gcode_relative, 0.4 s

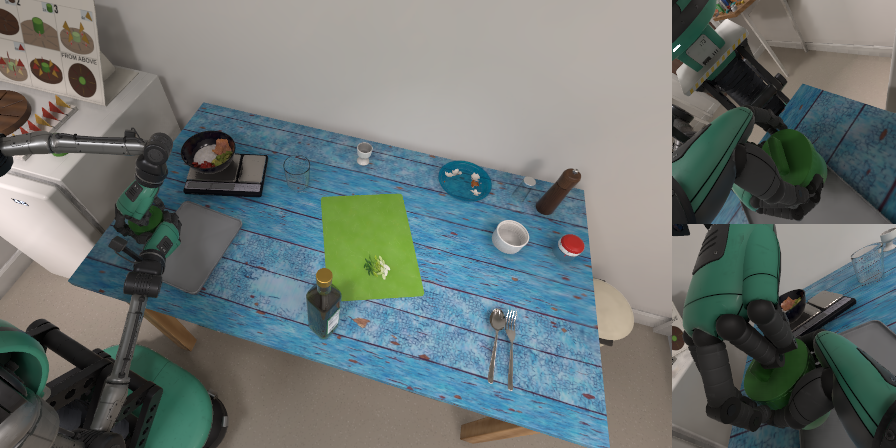R 463 7 91, 25 88 -40, 96 -26 2, 59, tips 14 6 124, 20 79 124, 5 82 125, -13 84 121, -28 88 110. L 457 -1 130, 4 7 -100, 96 -29 2, 79, tips 16 0 125, 23 -93 125, 6 -95 126, -10 -43 56, -22 -41 51. Base. Camera 195 -650 923, 50 22 -84, 45 -89 3

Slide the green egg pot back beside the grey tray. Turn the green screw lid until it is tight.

T1 G91 G1 X0.0 Y0.0 Z0.0 A0.0 B0.0 C0.0 S44.0
T2 G91 G1 X0.1 Y-0.8 Z7.9 A-0.1 B-0.3 C2.9 S95.0
T2 M100 (thumb) -1.3 10.2 -0.3
T2 M100 (index) 0.0 -10.4 -0.1
T2 M100 (middle) 0.0 -8.5 0.0
T2 M100 (ring) 0.3 2.4 2.8
T2 M100 (little) 0.2 2.2 2.6
